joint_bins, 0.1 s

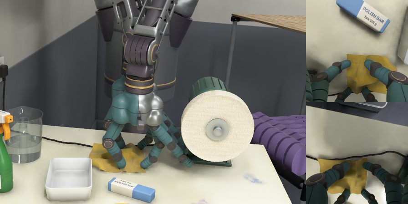R joints -16 67 -3 97 -44 24 -45, 663 31 830, 6 2 -100, -18 98 1, 41, tips 0 -38 231, 37 164 206, 0 31 234, -37 164 207. L joints -10 75 -8 67 -17 45 120, 797 51 829, -5 0 -100, 17 -99 -1, 43, tips 0 39 232, 37 -163 208, 0 -32 234, -37 -160 210. Torso joints 235. Camera 1904 126 1406, -95 -3 -33, -5 100 8

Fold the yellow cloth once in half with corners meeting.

129 123 129 131 128 130 126 77 128 127 128 128 128 128 128 128 128 128 128 128 127 125 129 130 129 128 128 79 128 127 128 128 128 128 128 128 128 128 128 128 128
